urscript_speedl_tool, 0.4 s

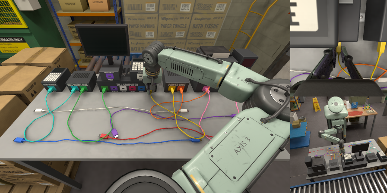R 31 447 500, 0 96 26, 100 1 0, 12. Base. Head 0 45. Camera 496, 0 71 71, 100 0 0

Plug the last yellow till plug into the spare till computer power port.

speedl(in_tool([0.001, 0.000, 0.000, -0.01, 0.01, 0.00]), a=5)
rq_move(208)
set_base([-0.001, 0.000, 0.000])
set_head([0.00, 0.00])
